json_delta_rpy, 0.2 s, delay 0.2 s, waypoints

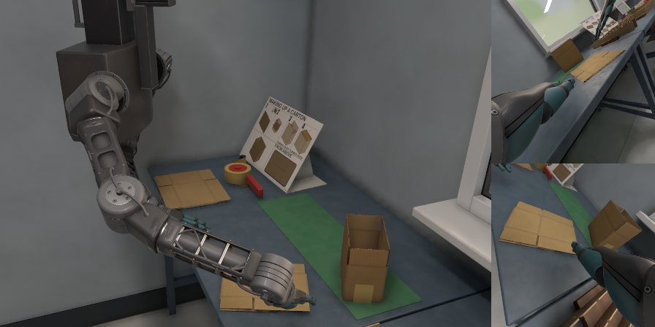R 558 -497 872, -3 -8 -100, 40 91 -9, 28, tips 55 104 75, 26 140 102, 4 153 102, -18 145 97. L 210 -125 815, 29 -2 -96, -96 3 -29, 30, tips 55 -104 75, 26 -144 97, 4 -153 102, -17 -145 97. Base. Camera 584 -1323 1652, -12 90 -41, 99 14 1

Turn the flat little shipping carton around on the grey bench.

{"right": {"position": {"x": -2.3, "y": -1.5, "z": -0.1}, "rotation": {"roll": -0.1, "pitch": -0.3, "yaw": -0.5}, "thumb": {"thumb_x": 0.7, "thumb_y": 0.3, "thumb_z": -0.4}, "index": {"index_x": 0.3, "index_y": 4.1, "index_z": -5.2}, "middle": {"middle_x": 0.1, "middle_y": -0.4, "middle_z": 0.3}, "ring": {"ring_x": 0.0, "ring_y": -0.3, "ring_z": -0.1}}, "left": {"position": {"x": -2.5, "y": -0.8, "z": -0.3}, "rotation": {"roll": -0.3, "pitch": 0.1, "yaw": -0.8}, "grip": 0.30, "thumb": {"thumb_x": -0.5, "thumb_y": -0.4, "thumb_z": 0.8}, "index": {"index_x": 0.0, "index_y": 0.0, "index_z": -0.4}, "middle": {"middle_x": 0.0, "middle_y": 1.2, "middle_z": 0.8}, "ring": {"ring_x": 0.0, "ring_y": -0.1, "ring_z": -0.1}}, "base": {"forward": -35.4, "left": -20.3, "turn_left": 4.8}}
